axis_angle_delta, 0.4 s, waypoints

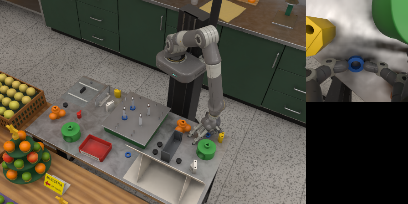R 218 440 5, 4 -1 -100, 91 -41 4, 29, tips 0 -29 158, 30 111 168, 0 23 160, -30 112 167. Base. Camera 1386 1015 1572, -52 -46 -72, -70 72 4

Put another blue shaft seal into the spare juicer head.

position: -0.1 0.0 1.1; rotation: 0.36 0.93 -0.01 0.7; gripper: 1.4; thumb: 0.0 0.3 -0.1; index: 0.0 -1.0 0.6; middle: 0.0 -0.4 -0.2; ring: 0.0 -0.6 0.3
base: 0.0 0.0 0.0
